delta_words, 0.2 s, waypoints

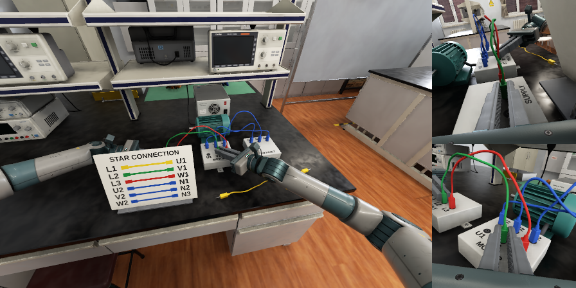R 14 478 526, -71 24 66, 68 0 74, 12. L -217 480 491, 97 20 11, 11 0 -99, 12. Base. Camera 547, 0 64 77, 100 0 0

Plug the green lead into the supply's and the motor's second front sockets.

R down 17 tipnear 2 tipright 1 close 12 L right 1 down 16 away 1 tipnear 1 tipleft 1 close 12 B500500500
